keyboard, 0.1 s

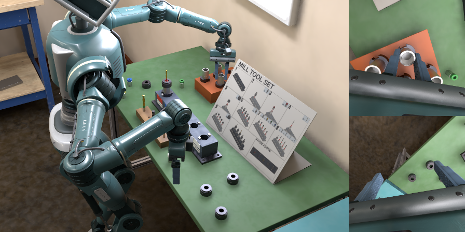R 9 985 1016, 0 100 -1, 8 1 100, 110. L 205 1094 1695, -3 96 -28, -100 -1 9, 30. Base. Camera 2014, 0 61 79, 100 0 0

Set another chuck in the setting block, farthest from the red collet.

L> r5 x12
